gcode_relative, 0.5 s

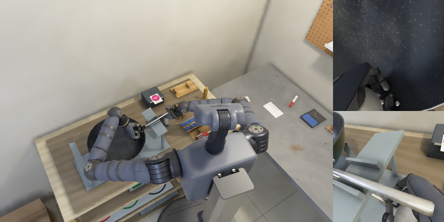R 484 86 92, -46 50 -73, 88 35 -32, 0, tips 17 42 105, 19 56 107, 7 45 63, -11 43 56, -22 42 51. L 458 209 169, 13 -83 -54, 58 -38 72, 4, tips 17 -33 106, 18 -61 108, 6 -44 70, -10 -40 64, -22 -39 57. Base. Camera -417 386 1478, 58 -22 -78, -33 -94 2

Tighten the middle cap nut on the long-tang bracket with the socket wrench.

T1 G91 G1 X3.5 Y2.9 Z-0.6 A8.1 B-23.4 C-14.7 S0.0
T2 G91 G1 X-0.3 Y-0.3 Z-0.4 A0.0 B0.2 C0.0 S4.5
T2 M100 (middle) 0.0 0.2 2.3
T2 M100 (little) -0.3 0.1 2.1
